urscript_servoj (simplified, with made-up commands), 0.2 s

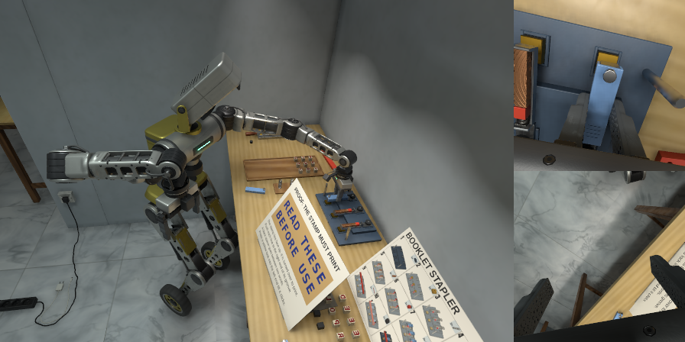R joints 3 124 20 112 130 -96 29, 317 -340 328, 0 0 -100, 0 100 0, 110. L joints 79 35 -80 49 81 -87 55, 587 329 51, 0 0 -100, -66 75 -1, 24. Torso joints 368. Base. Camera 804 -753 1009, -40 67 -63, 84 54 4
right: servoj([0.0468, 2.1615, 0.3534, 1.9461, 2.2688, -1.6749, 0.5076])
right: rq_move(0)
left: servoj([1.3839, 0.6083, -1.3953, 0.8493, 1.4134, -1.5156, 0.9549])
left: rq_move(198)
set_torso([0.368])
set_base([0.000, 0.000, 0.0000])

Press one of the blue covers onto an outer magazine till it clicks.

right: servoj([0.0459, 2.1610, 0.3531, 1.9469, 2.2682, -1.6738, 0.5079])
left: servoj([1.3866, 0.6078, -1.3943, 0.8480, 1.4138, -1.5193, 0.9540])
left: rq_move(164)
set_base([0.000, 0.000, -0.0004])
